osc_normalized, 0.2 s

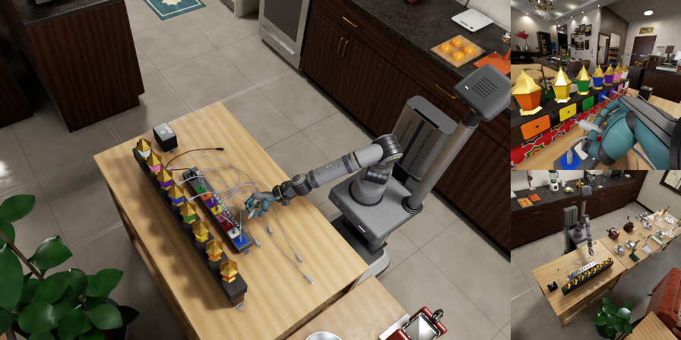R 590 -117 176, 64 20 -74, 40 -91 9, 2, tips 14 28 90, 16 48 91, 5 38 52. Base. Camera 1067 463 1444, -38 -46 -80, -82 58 5

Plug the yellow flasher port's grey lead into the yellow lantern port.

[0.181, -0.098, 0.008, -0.038, -0.029, -0.221, 1.00, 0.000, 0.000, 0.000, 0.000, 0.000, 0.000, 0.000, 0.000, 0.000, 0.000, 0.000, 0.000]
